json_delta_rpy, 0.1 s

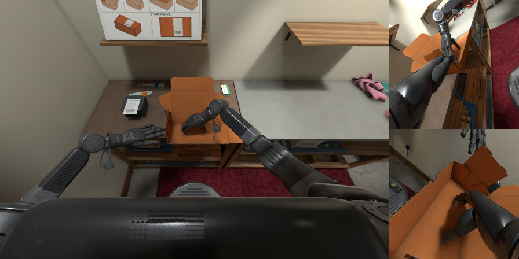R 432 0 775, 1 3 -100, -6 100 3, 96, tips 15 -11 123, 21 105 125, 4 108 125, -12 107 121, -28 104 102. L 325 227 833, 13 -21 -97, -50 83 -25, 31, tips 55 -104 75, 27 -143 97, 4 -156 99, -17 -141 102, -40 -123 85. Base. Head 0 58. Camera 63 -1 1411, 52 0 -86, 0 -100 0

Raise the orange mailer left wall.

{"left": {"position": {"x": -2.0, "y": 13.9, "z": 0.7}}}
